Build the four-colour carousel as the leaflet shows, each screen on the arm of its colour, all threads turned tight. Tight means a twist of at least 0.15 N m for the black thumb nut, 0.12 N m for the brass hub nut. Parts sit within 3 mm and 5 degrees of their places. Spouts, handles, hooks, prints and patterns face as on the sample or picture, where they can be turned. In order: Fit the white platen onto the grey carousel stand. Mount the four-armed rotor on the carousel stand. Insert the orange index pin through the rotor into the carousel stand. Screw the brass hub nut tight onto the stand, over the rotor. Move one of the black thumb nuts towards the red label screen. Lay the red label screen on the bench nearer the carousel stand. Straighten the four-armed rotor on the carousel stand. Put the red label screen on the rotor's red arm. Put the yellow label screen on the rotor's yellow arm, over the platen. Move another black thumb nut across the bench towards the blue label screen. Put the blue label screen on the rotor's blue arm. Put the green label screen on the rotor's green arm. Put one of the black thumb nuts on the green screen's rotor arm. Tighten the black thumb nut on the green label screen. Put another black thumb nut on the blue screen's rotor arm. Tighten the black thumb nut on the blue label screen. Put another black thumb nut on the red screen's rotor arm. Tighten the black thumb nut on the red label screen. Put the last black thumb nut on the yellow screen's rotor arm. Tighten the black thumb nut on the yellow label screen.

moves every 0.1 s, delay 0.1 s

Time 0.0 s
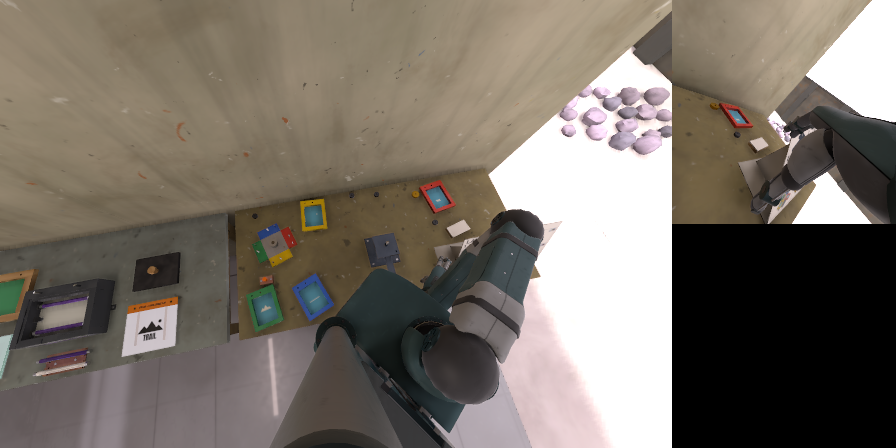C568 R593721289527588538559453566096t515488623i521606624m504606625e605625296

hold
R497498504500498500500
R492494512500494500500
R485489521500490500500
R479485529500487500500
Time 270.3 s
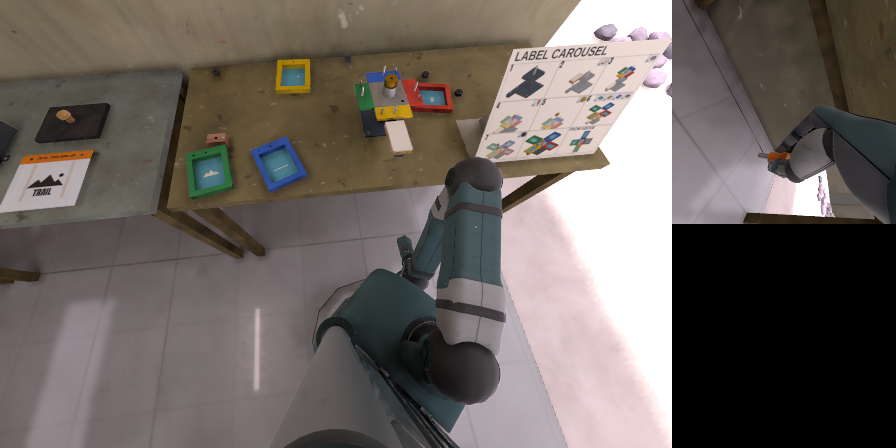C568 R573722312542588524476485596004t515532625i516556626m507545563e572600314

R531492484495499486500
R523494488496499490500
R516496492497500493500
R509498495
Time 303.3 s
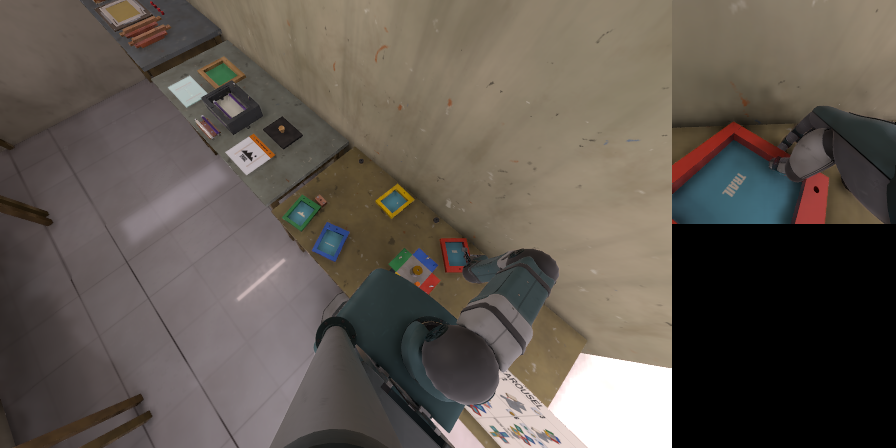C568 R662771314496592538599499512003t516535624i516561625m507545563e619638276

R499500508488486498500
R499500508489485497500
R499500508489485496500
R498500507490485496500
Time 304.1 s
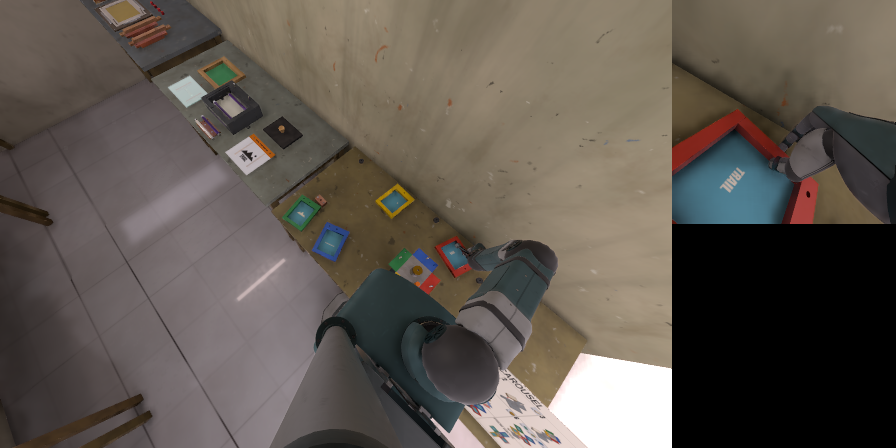C568 R660771320498600505584499554003t516535624i516560625m507545563e617635280

R495501507492485494500
R494501507492484494500
R494501507492484493500
R494501506493484492500
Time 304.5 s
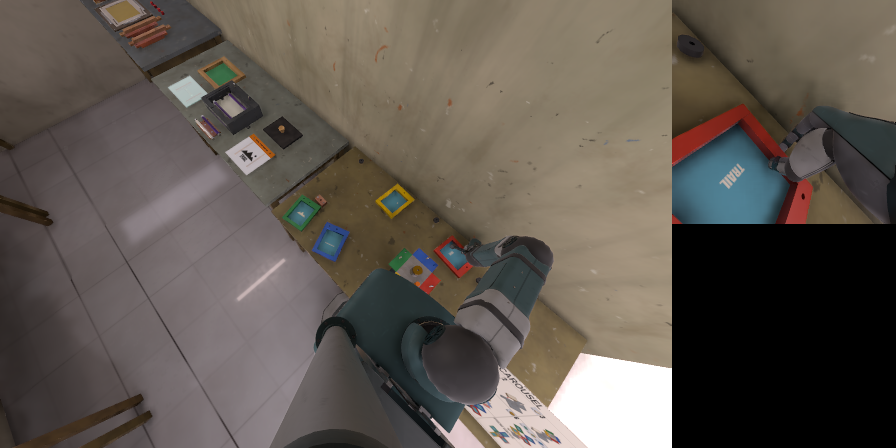C568 R658771322507600494569500572003t517535624i516560625m507545563e615635283

R493501506494485492500
R493501506494485491500
R493501505494485491500
R492501505495485490500
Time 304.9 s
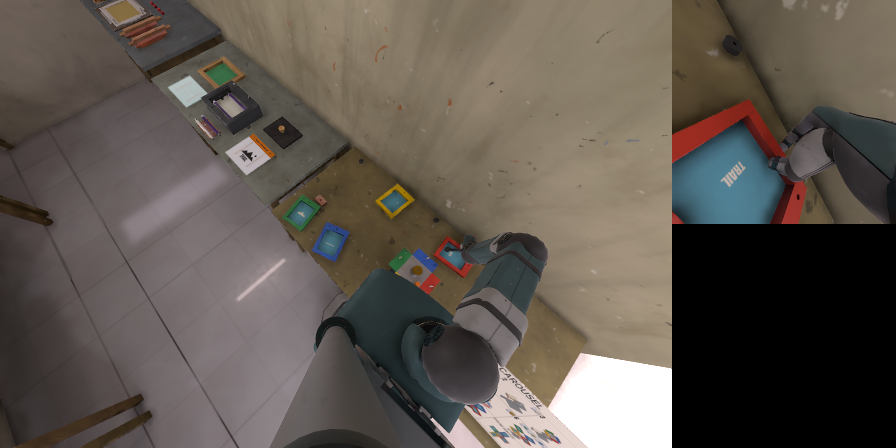C568 R656771325522597488551499586003t517535624i516561625m507545563e613635285

R492501504495486490500
R493501503496487490500
R495501503497489491500
R496501502498492494500
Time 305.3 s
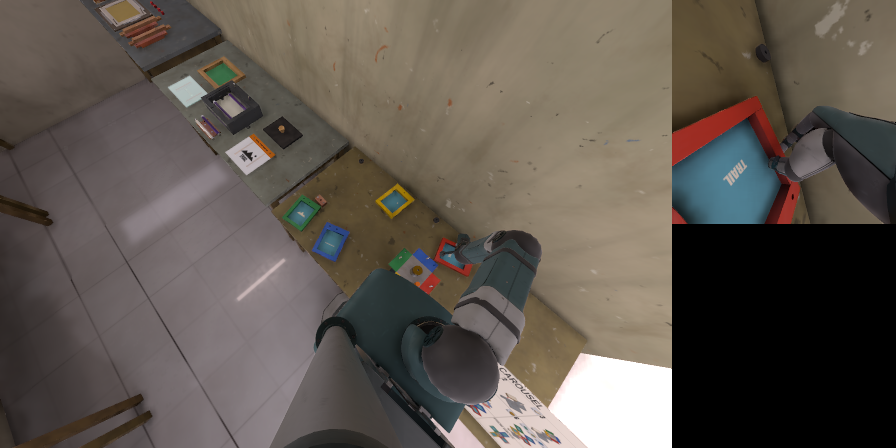C568 R654771326538592488532499595003t517535624i516561625m507545563e611636287

R497500502498495496500t502530486i506470485
R499500501499497498500t500511497i502489497
Rt500499500i500501500
Rt500497500i500503500
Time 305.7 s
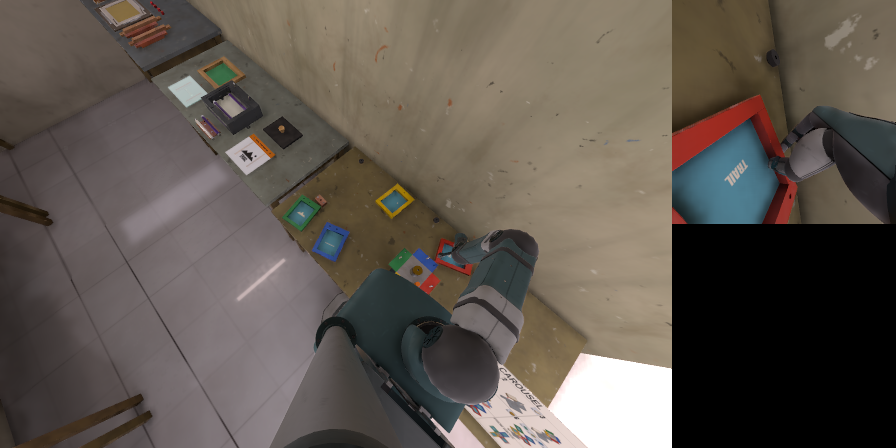C568 R653771327543590488526500597004t517534624i516561625m507545563e610637288

Rt500495500i500505500
Rt499491500i500508500m500499505
Rm500499506
Rt499495500i500502500m499500507
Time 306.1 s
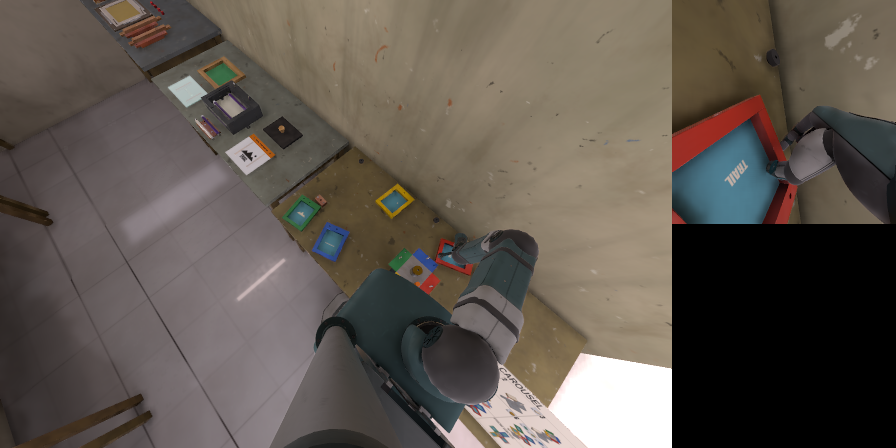C568 R653771327543589489526500597014t517527624i516568625m507544565e610637288

Rt499499500m499500506
Rm500500505
Rm500500502
Rm500500502
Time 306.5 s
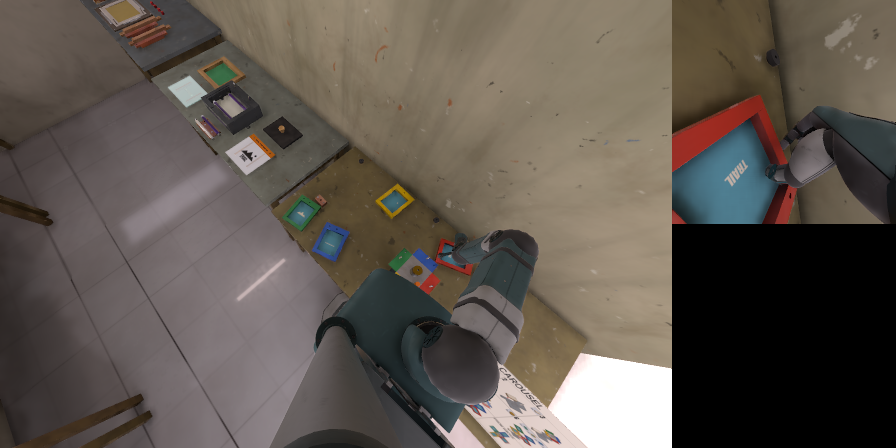C568 R653771327543589489526500597017t515524624i516569625m506543573e610637288

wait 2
R500500500501502502500m500500501
R501500500502505505500
R501500501502507507500
R501500501502508507500
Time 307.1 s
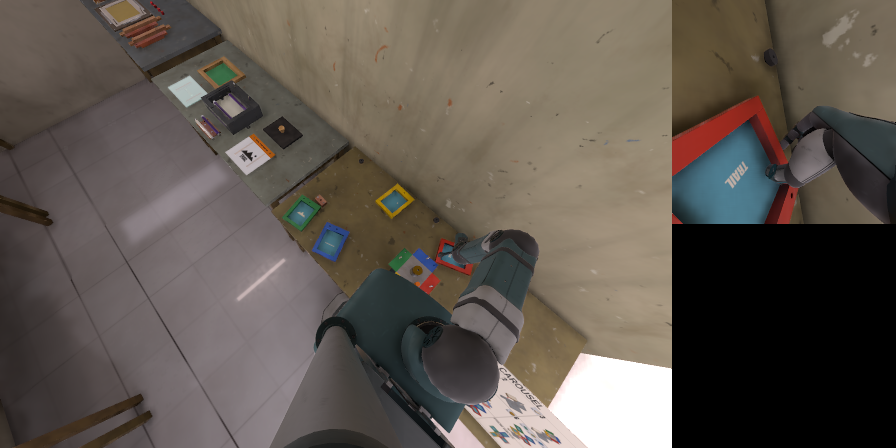C568 R653771327540591488530499596017t515524624i516569625m506543574e610637288

R501500501502507506500
R501500501502505504500
hold
hold
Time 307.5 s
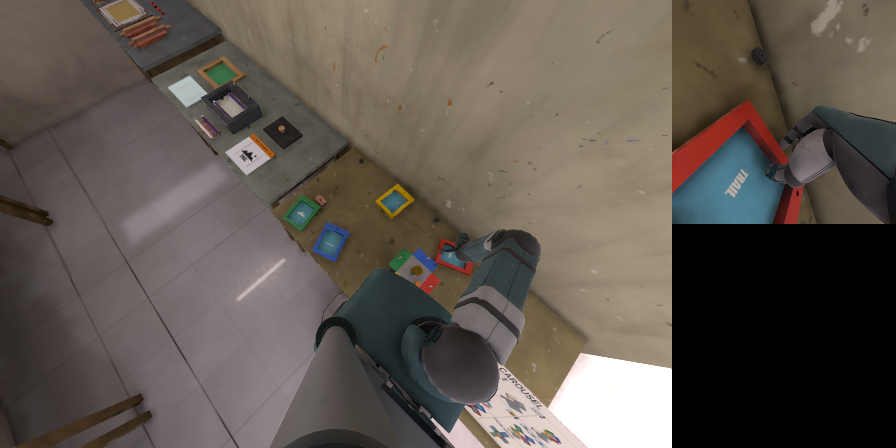C568 R653771327530594488539500592017t515524624i516569625m506543574e610636288

Rt500505500i500495500
hold
Rt500505500i500495500
Rt500505500i500495500
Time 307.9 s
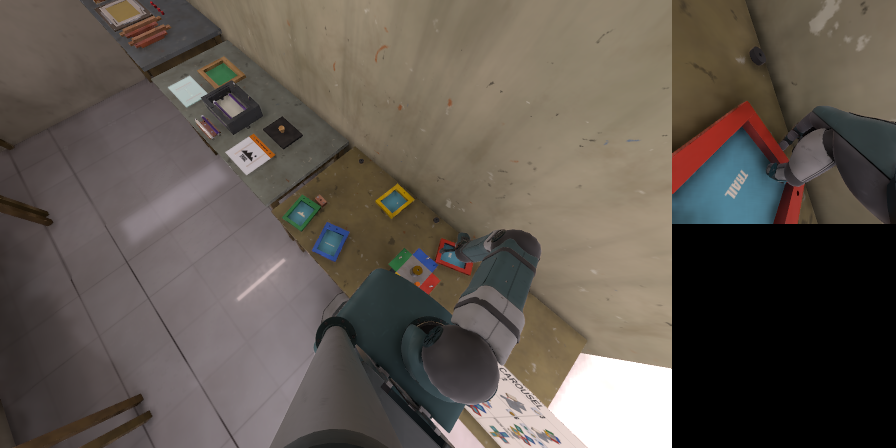C568 R653771327530595488539499592012t515527624i516566626m506543574e611636288

Ri500495500
Rt500504500i500495500
Rt500501499i500498499
Rt501516495i502484494m500500498
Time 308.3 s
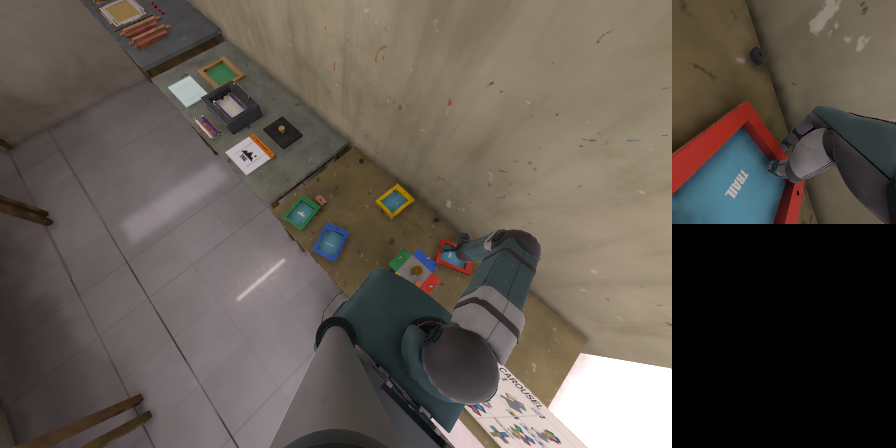C568 R653771327530595488539499592006t515531624i516561626m506543574e611636288

Rt503530487i505471486m500500497
Rt505540479i508463478
Rt505539480m500500497
Ri507463478m500500497
Rm500500497
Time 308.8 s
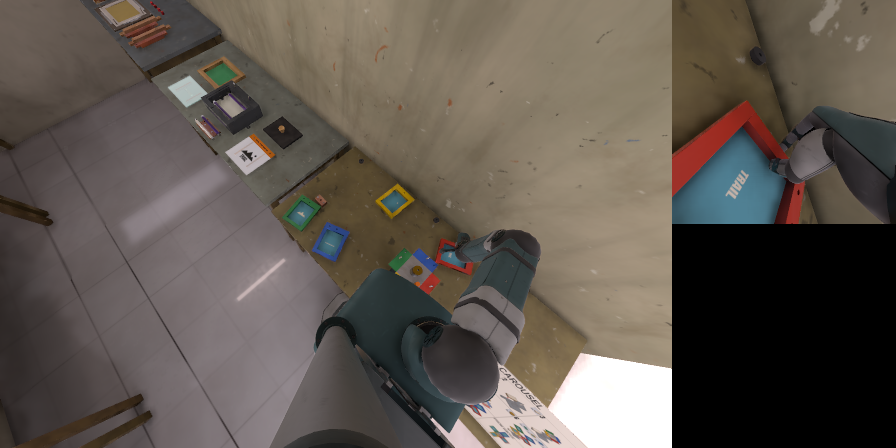C568 R653771327530595488539499592003t515533624i516559625m506544571e610636288

Rm500500497
hold
R500498500m500500497
R500491500
R500483500m500500497
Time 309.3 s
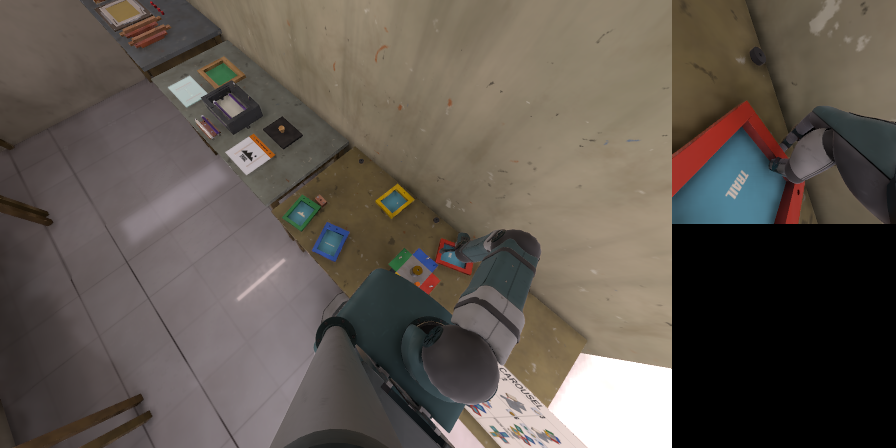C568 R653771327530595488539499592003t515533624i516559625m506544567e610636288

R500482499
R500486499
R500492499m500501498
hold
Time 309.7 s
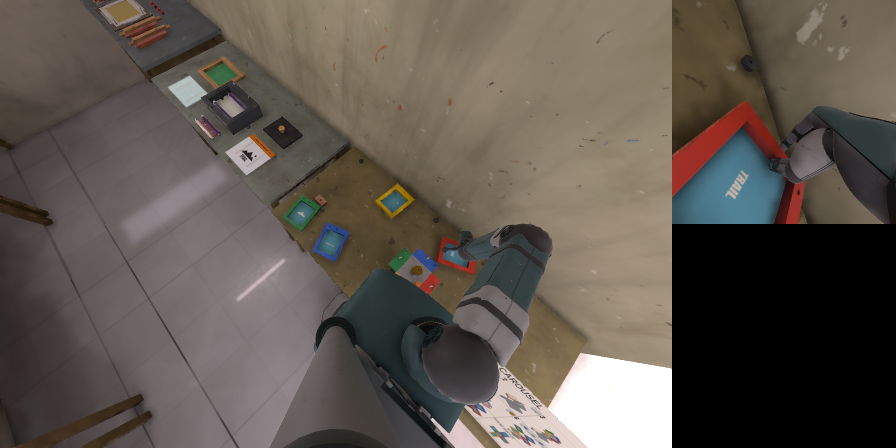C568 R653764327530594488539499592003t515533624i516559625m506544564e612629289

R501499500
hold
R500498499t505536482i507465480
R499491495500501501500t505534484i507467482
R498484490t504532485i506469484
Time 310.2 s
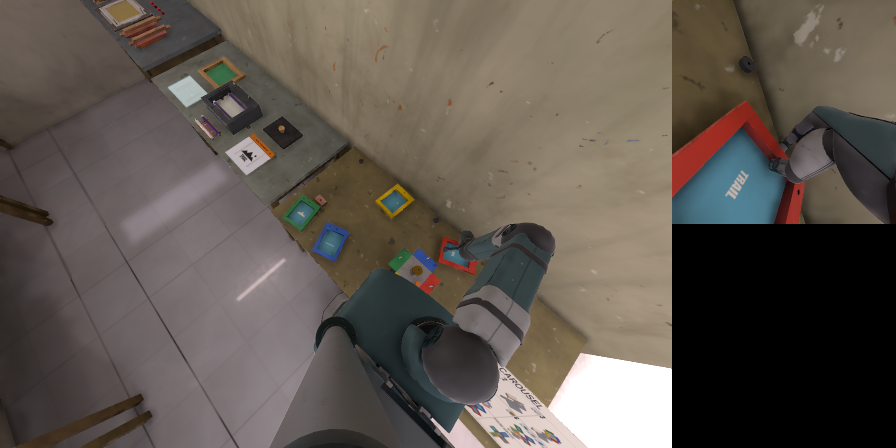C568 R653764327530595488539499592004t515533624i516559625m507545563e612628289

R498482489500501500500t504530486i506470485
R498485491t504529487i506471486
R499492495t503529488i505472487
Rt503528488
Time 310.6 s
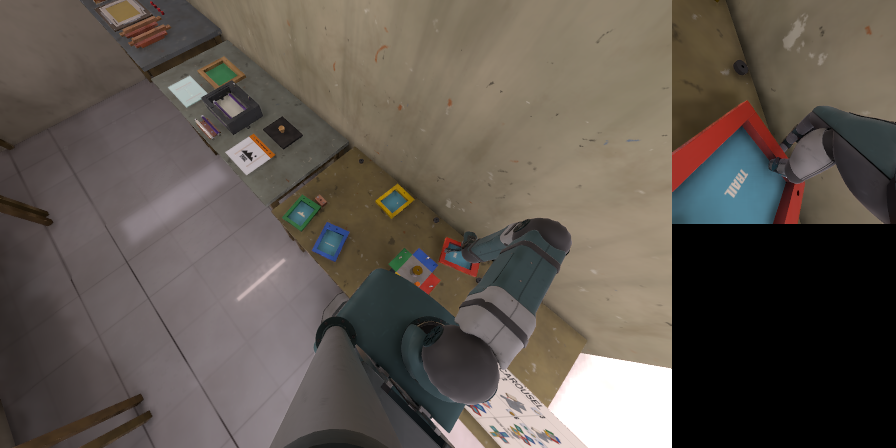C568 R652757324530595488541499591004t516533624i516559625m507545563e614620289

Ri505473487
hold
R500499499500501501500t503527489
R501495498500503503500
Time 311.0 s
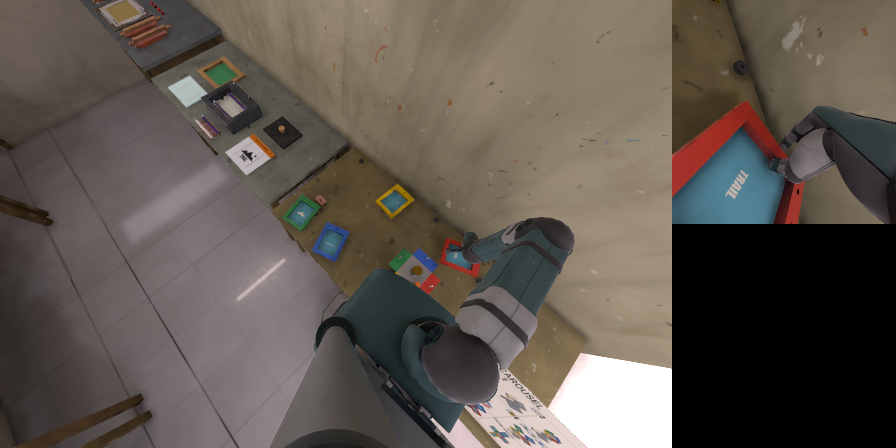C568 R652756323530595487541499591004t516533624i517560625m507545563e614619289

R501491496501506505500
R502487494502509507500
R502483493502512509500
R502480492502514511500
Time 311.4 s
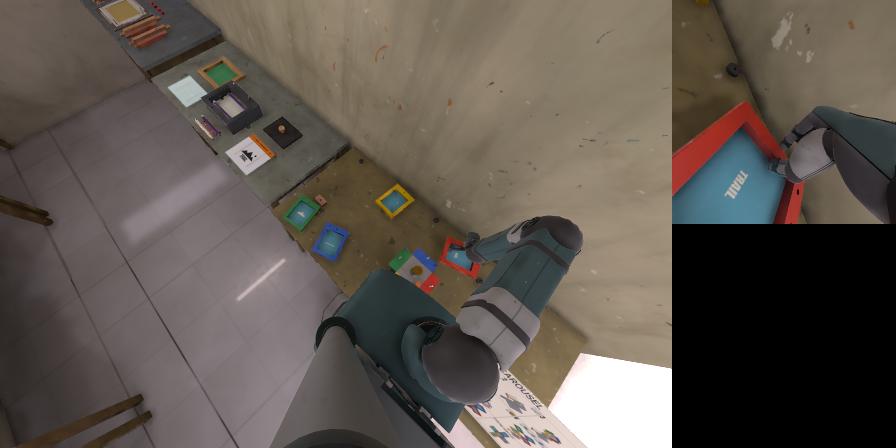C568 R652753322522597487548501588004t516533624i517559625m507545563e615615288

R502480491502515511500
R502481491502515511500
R502481490502515511500
R502482490501515511500
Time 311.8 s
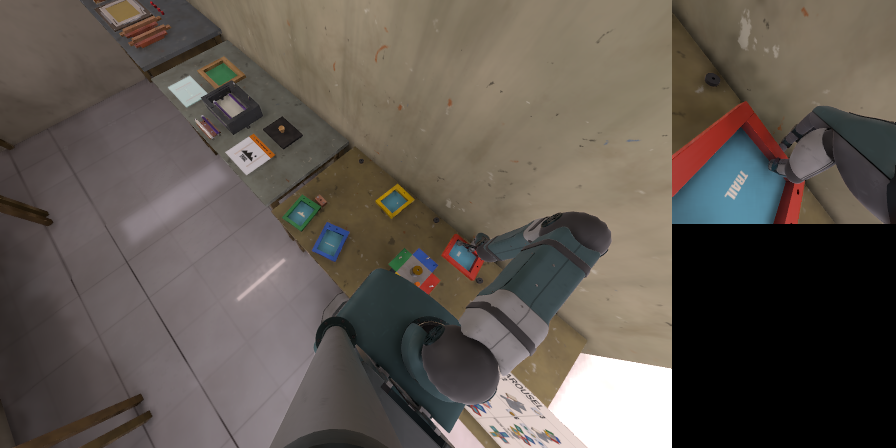C568 R652745318504599488565507575004t516533624i517559625m507545563e617605286

R501483490501516510500i504474488
R501485490502516510500
R501486490501516510500
R501487490501516509500
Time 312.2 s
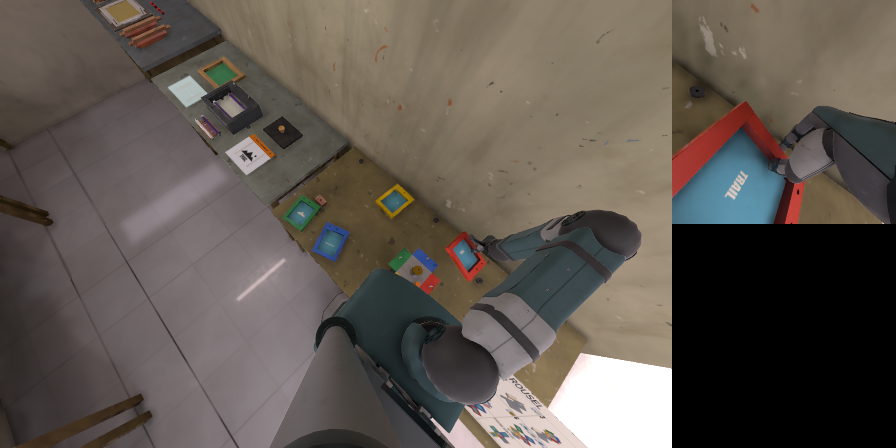C568 R652738314486599491579516559004t516533624i517559625m507545563e618597283

R500488489501516509500
R499490488500516509500
R498491489500517509500
R498492489500517509500
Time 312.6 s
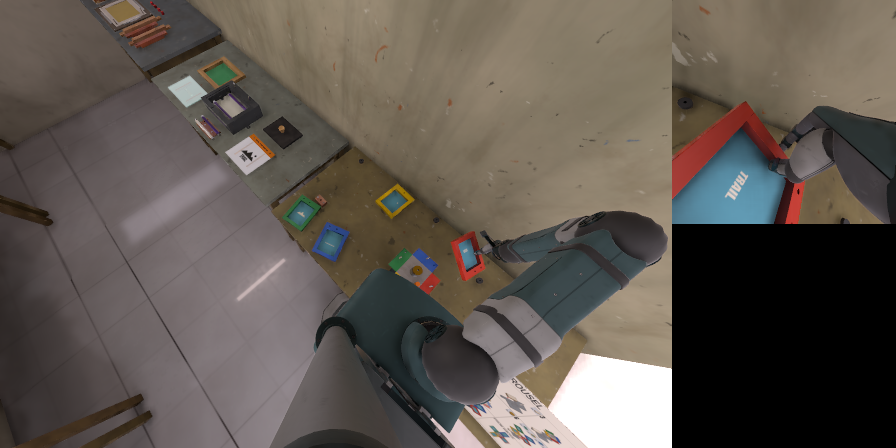C568 R651733310471596498588527539004t515533624i517559625m507545563e619591280

R497493488500517508500
R497495487500517508500
R497495488499517508500
R495496488499517508500
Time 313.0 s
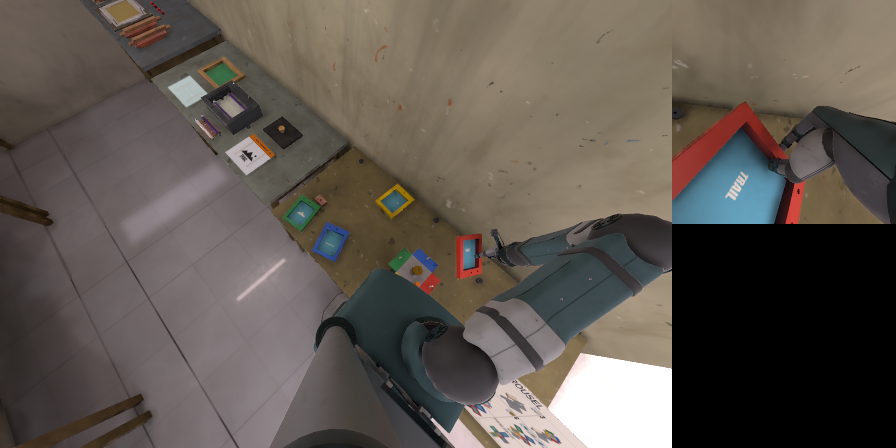C568 R649730305460592508591538515004t515533624i517559625m507545563e620588277

R495497487499517507500
R494498487499517507500
R494498487498517507500
R493499487498517507500
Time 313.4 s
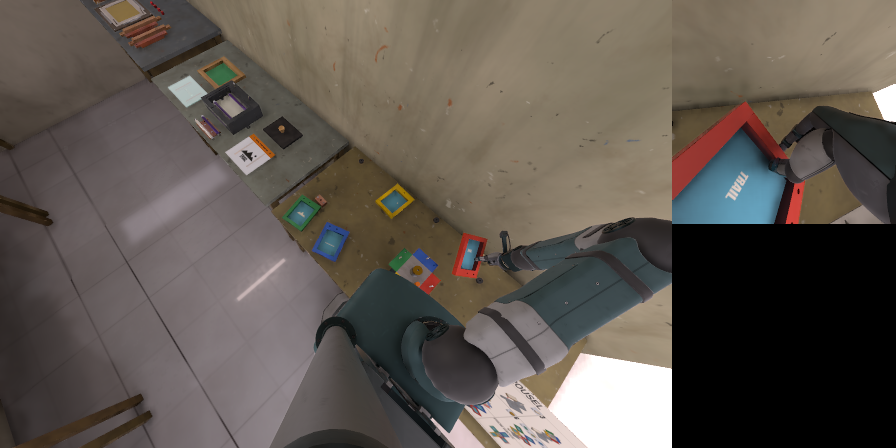C568 R647728300454587518587548492004t515533624i517559625m507545563e621586274

R493500486498517507500
R492500486498517507500
R492500487497517507500
R492500487497517507500
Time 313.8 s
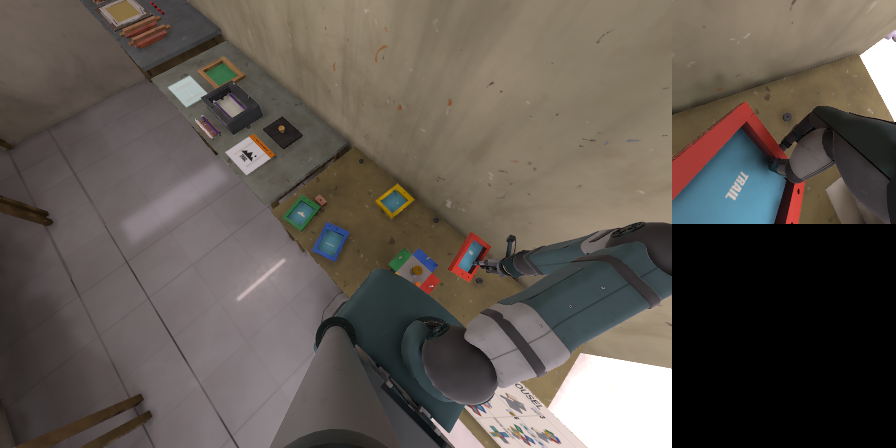C568 R643728295451582528577556469004t515533624i517559625m507545563e622585272

R492501487497517506500
R491500487497517506500
R491500487496517506500
R491500488496518506500
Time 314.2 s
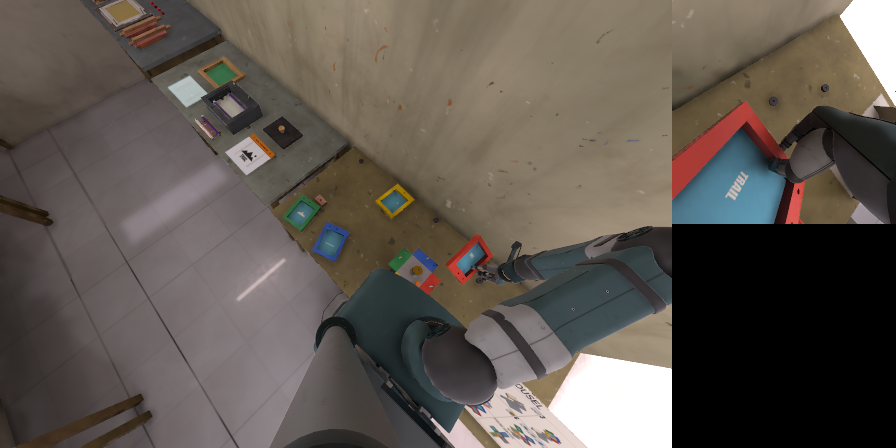C568 R639728289452579538558561446004t515533624i517559625m507545563e623584269

R491500488495517506500
R490500488495517506500
R490500488495517505500
R489500488495517505500
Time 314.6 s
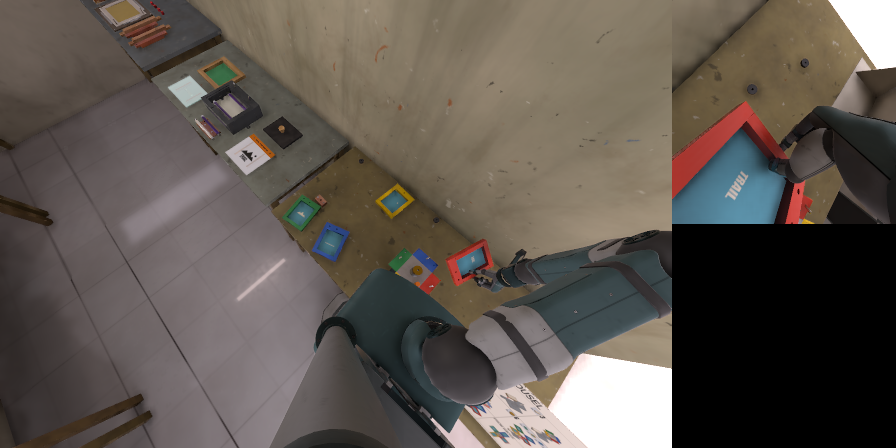C568 R636728285456578544539561431004t515533624i516559625m507545563e623584268

R489500487494517505500
R488500487494517505500
R487500487493517505500
R487501488493516505500
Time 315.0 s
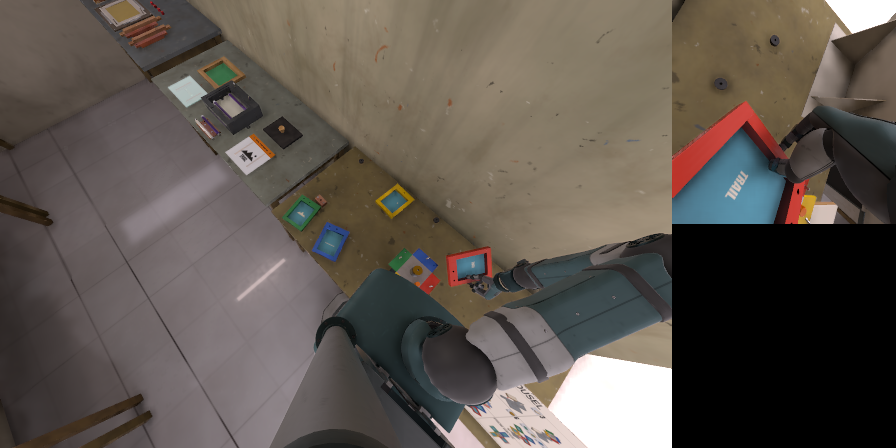C568 R631728279462579548515557419004t515533624i516559625m507545563e624584267

R486501488493516505500
R485501487492516504500t504527489
R485501487492516504500
R485501487491516504500
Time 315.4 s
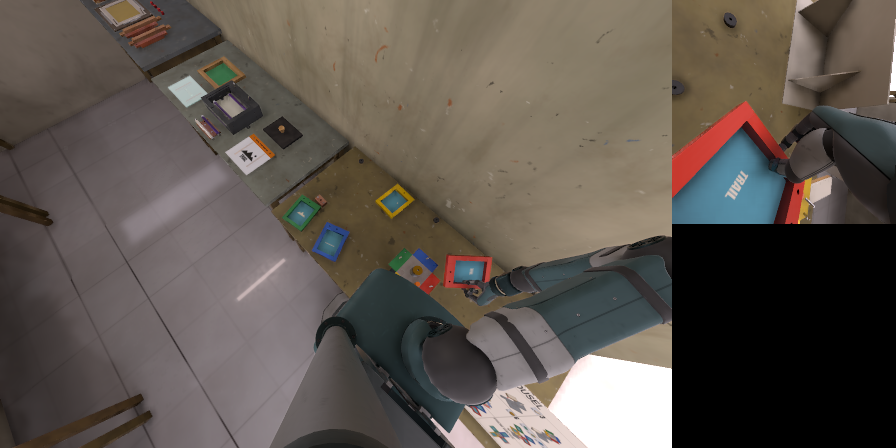C568 R626729274469582548491548413004t516533624i516559625m507545563e625584266

R484500487491516504500
R482500487490515504500
R482500487490515504500
R482499487489515504500
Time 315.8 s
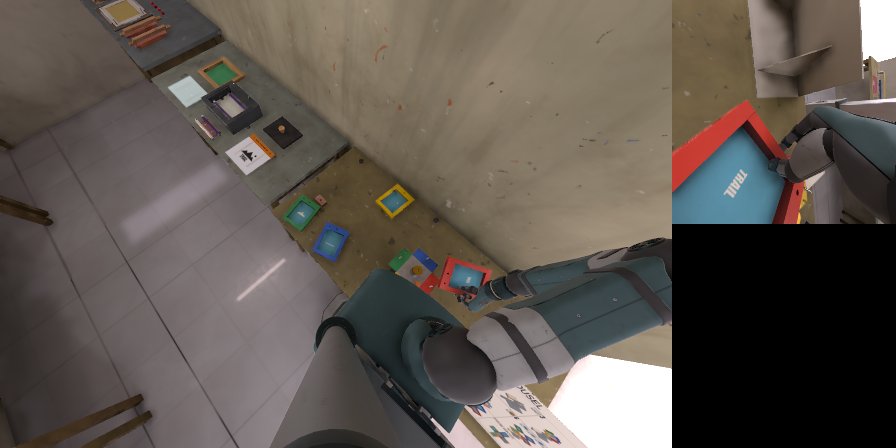C568 R619729268475587543467534412004t516533624i516559625m507545563e625585265

R482498487489515503500
R481498488489514503500
R480498488488514503500
R480498488488513503500
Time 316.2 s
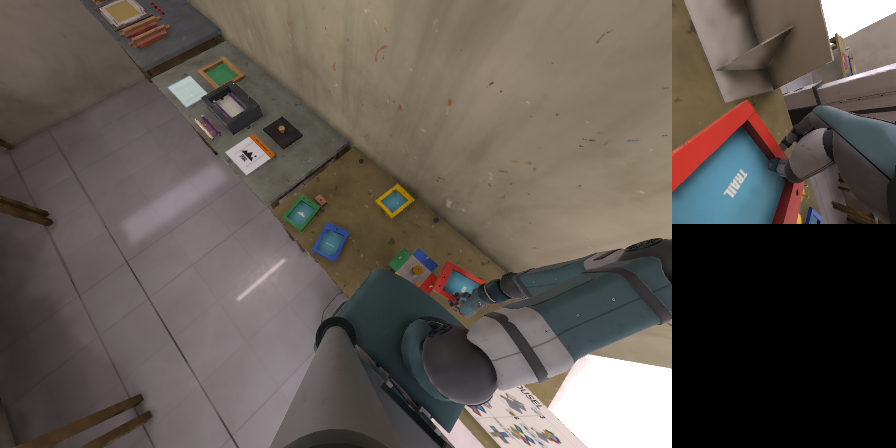C568 R611729262480592534446518418004t516533624i516559625m507545563e625586266

R481498488488512503500
R483498489489511502500
R487500491491509501500
R492505494495505501500
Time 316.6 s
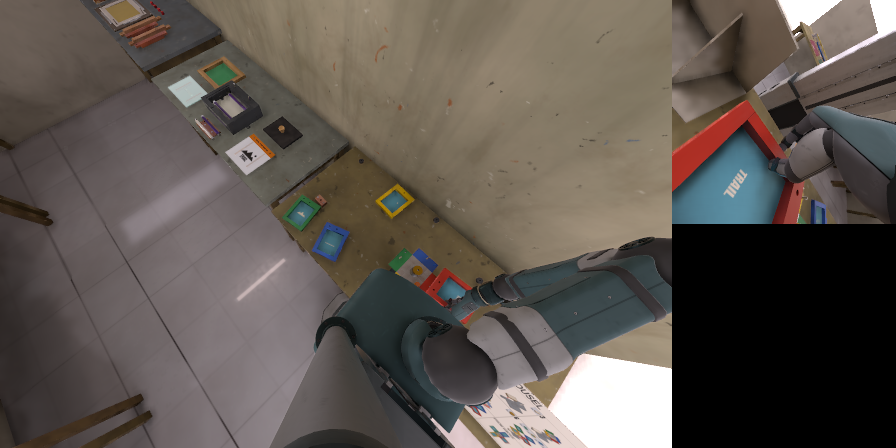C568 R603728257481596521431503427004t516533624i516559625m507545563e625588267

R496509497498502501500
R499507499
hold
hold
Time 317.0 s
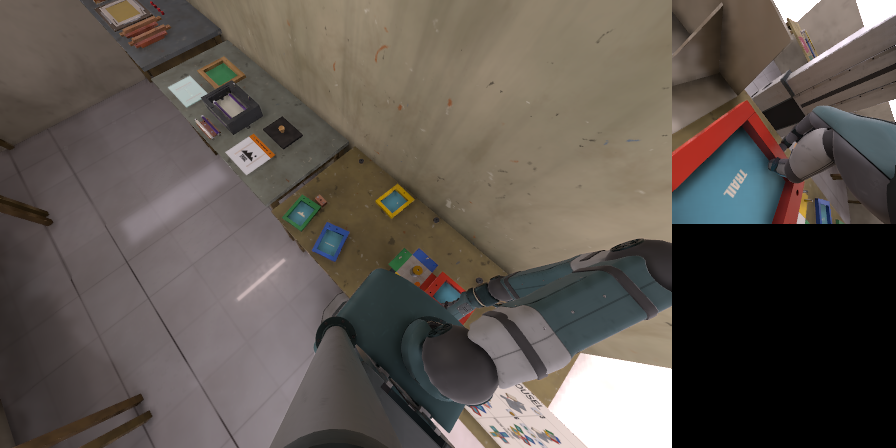C568 R601731255481597517428498431004t516533624i516559625m507545563e626591267

hold
R499503501500500499500
R498506502500499498500
R498507502
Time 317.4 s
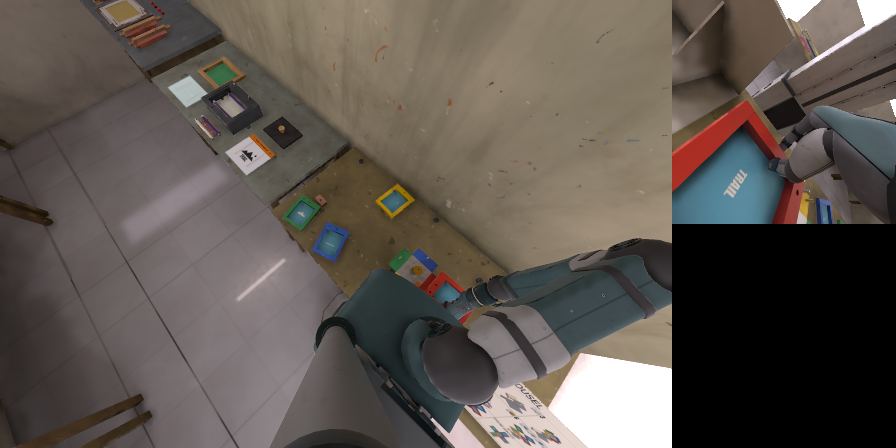C568 R601732255482597517428499431004t516533624i516559625m507545563e626592268

R499506501
R500504500
hold
hold
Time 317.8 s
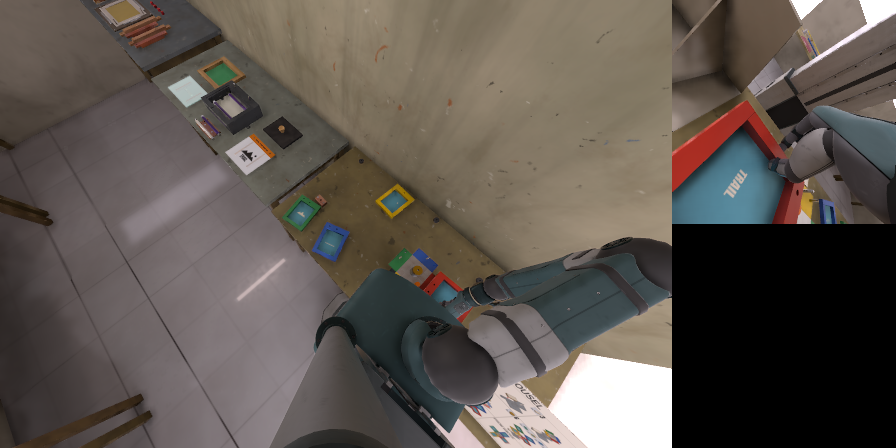C568 R600734256483597517428499430004t516533624i516559625m507545563e626594269

hold
R500501500
R500502500
R500504500
R500505500
R500504500
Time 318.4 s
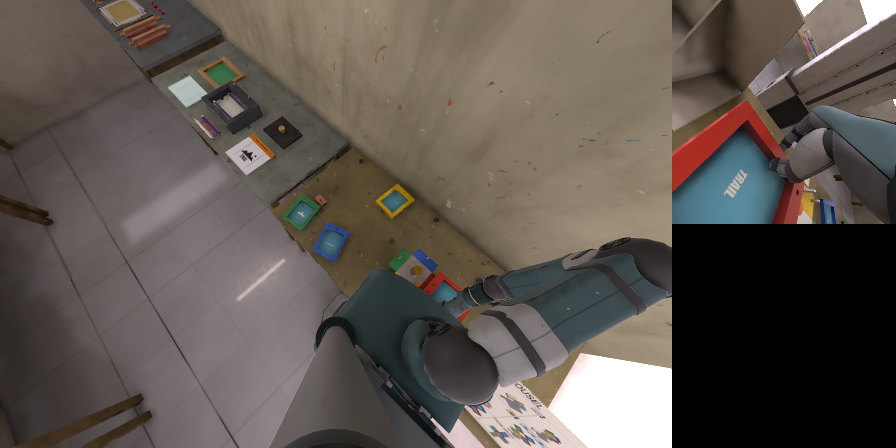C568 R600735256483597517428499430004t516533624i516559625m507545563e626595269

hold
hold
hold
hold
R500500499
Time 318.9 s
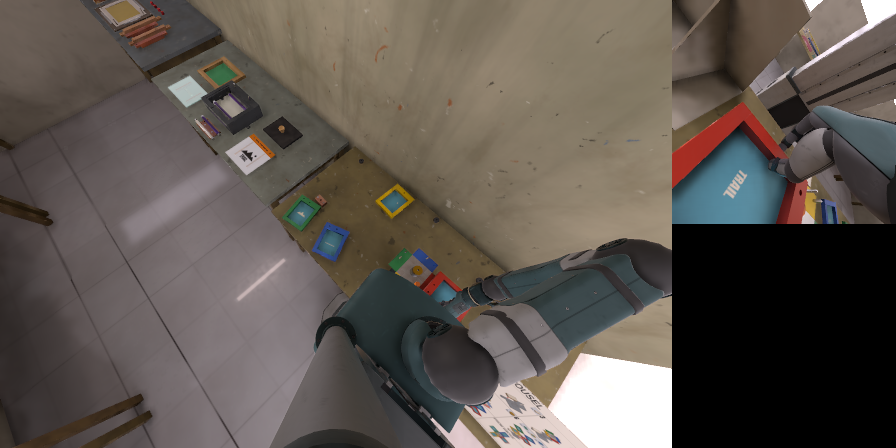C568 R600736256483597517428499430004t516533624i516559625m507545563e627596269

R500500499500501499500
hold
R500499499
hold
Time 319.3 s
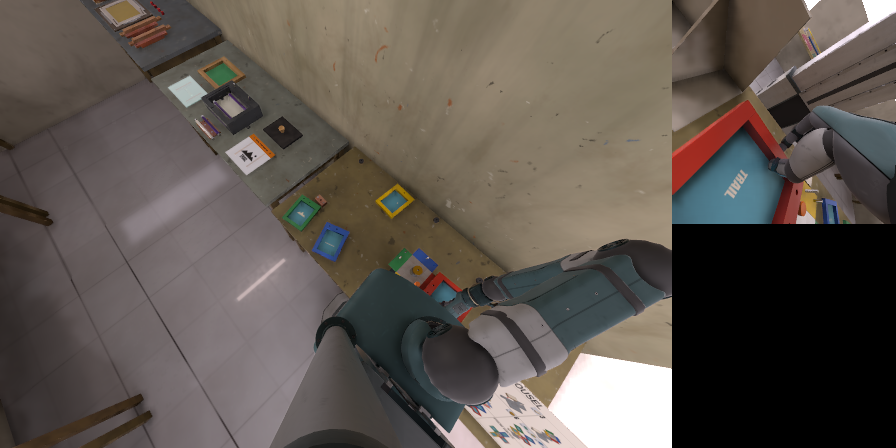C568 R600736255483597517428500431004t516533624i516559625m507545563e627596269

hold
hold
R500504500500500500500
R500507500
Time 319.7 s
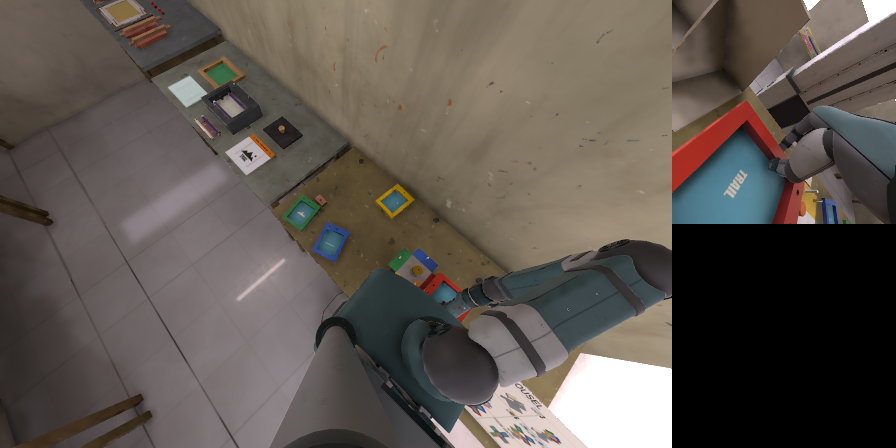C568 R600736255483597517428500431004t516533624i516559625m507545563e627596268

R500507500
R500506499
R500504499
hold
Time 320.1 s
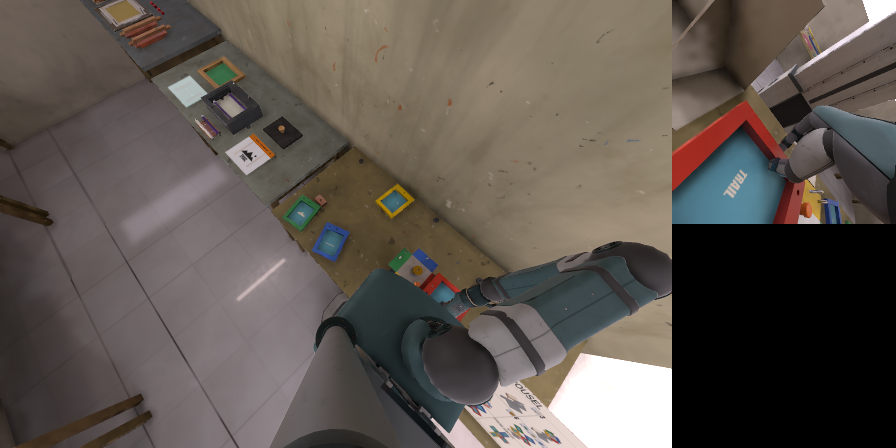C568 R600739255483597517428500431004t516533624i516559625m507545563e627599268

hold
hold
R500501500
R500503500
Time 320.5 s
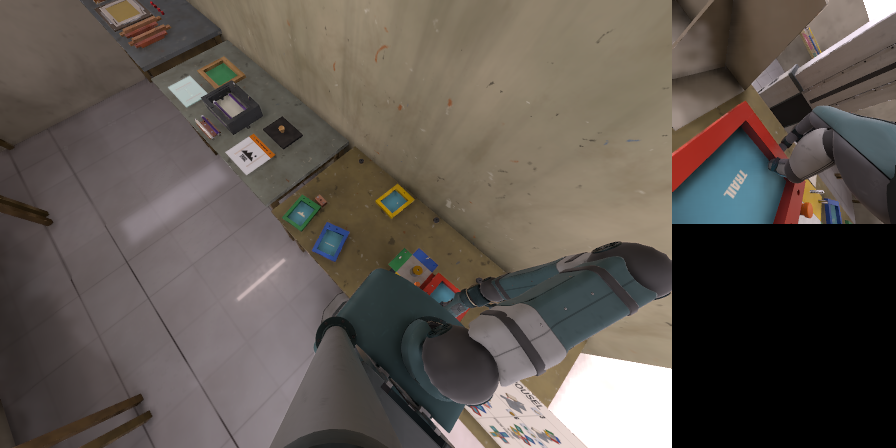C568 R600740255483597517428500431004t516533624i516559625m507545563e627599268

R500505500
R500506500
R500506500
R500505500
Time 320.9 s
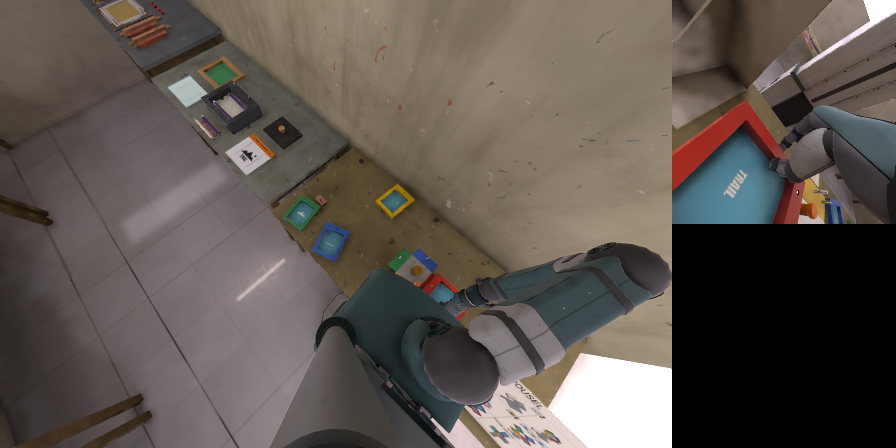C568 R600742255483597517428500431004t516533624i516559625m507545563e628601269

hold
hold
R500500500
R500502500
R500504500t502521492i503480492
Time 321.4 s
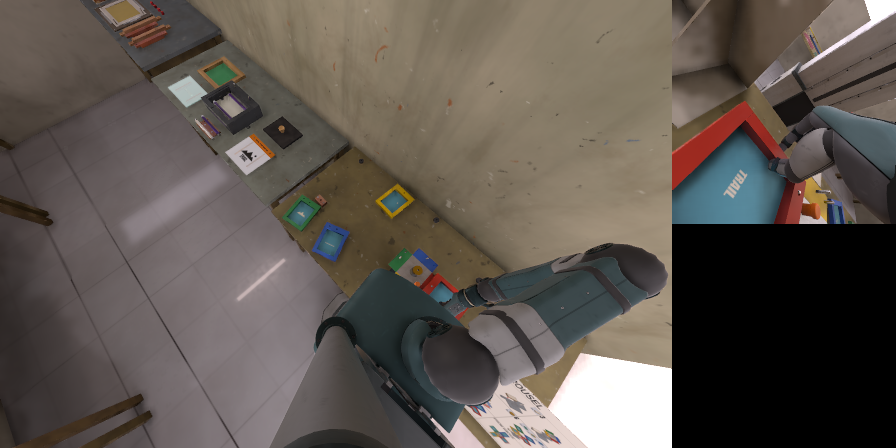C568 R600743255483597517428500431004t516533624i516559625m507545563e628603269

R500504500t501507498i501493498
Rt500499500i500501500
Rt500497500i499503500
Rt500495500i500505500
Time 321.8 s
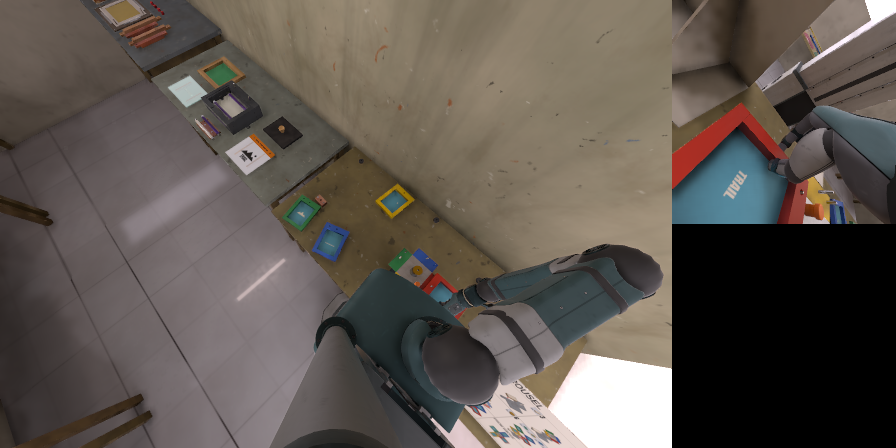C568 R600744255483597517428500431007t516531624i517561626m507545563e628604269

Rt499492500i499508500m500499505
Rt499494500i499506500m500499506
Rt499497500m500500507
Rm500500506
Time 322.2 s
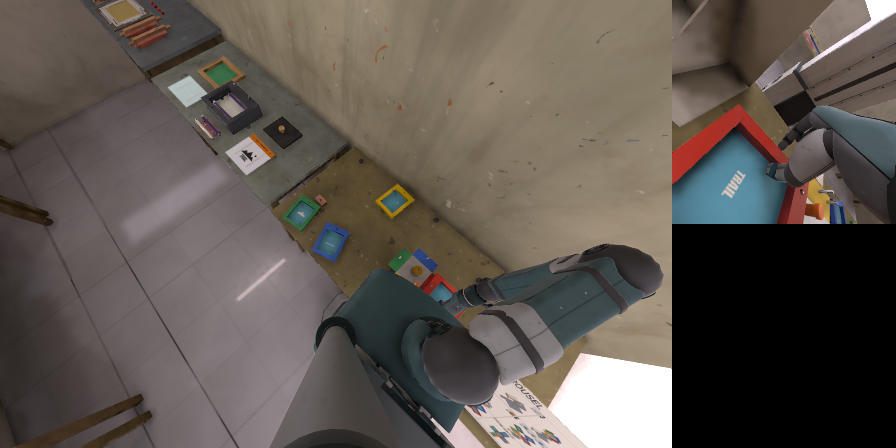C568 R600744255483597517428500431016t515525624i516568626m507544567e628604269

Rm500500505
Rt500501500
hold
Rm500500501
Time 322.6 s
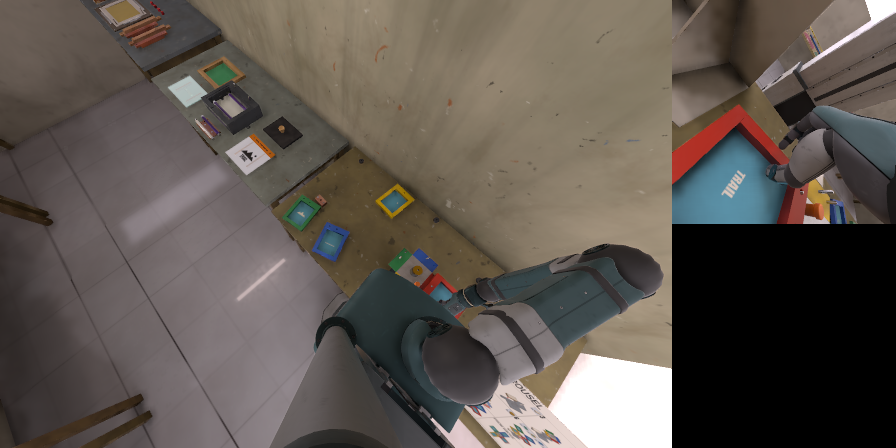C568 R600744255483597517428500431017t515525624i515569625m507544573e628604269

R499498500
R499489501501499500500
R499480502502497499500t500497500i500502500
R496479504505493498500
R494482506508489497500
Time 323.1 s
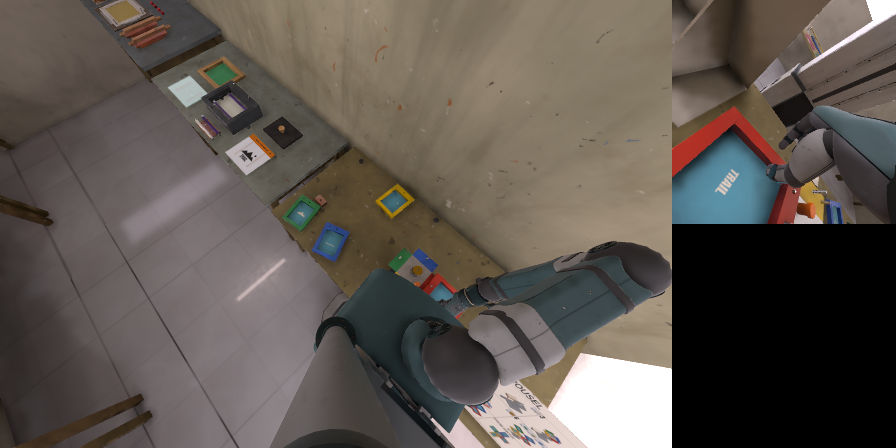C568 R600740256484597518429501430017t515525624i515569625m507544574e627599269

R493486508510486496500t500499500
R493488509511485496500
R494490509510485495500
R495491510510485495500
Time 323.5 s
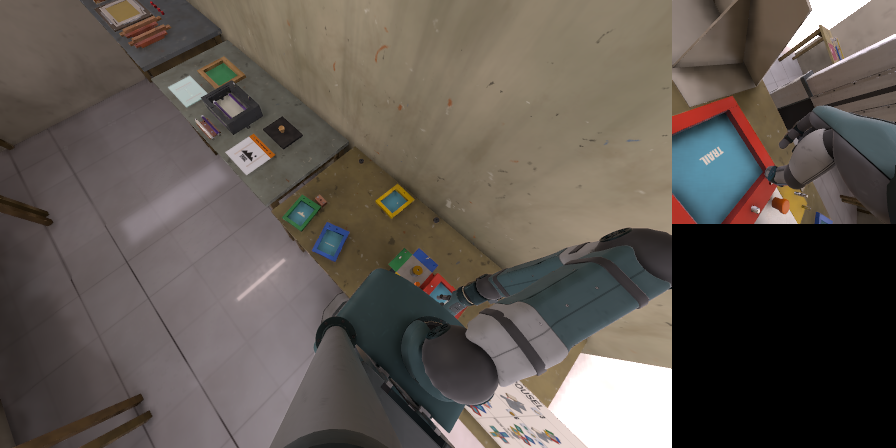C568 R597733259485595528444515418020t515522624i515571626m507544574e623590272

R496491510510484496500
R496492511510484496500
R497492512509484495500
R498492512509484495500
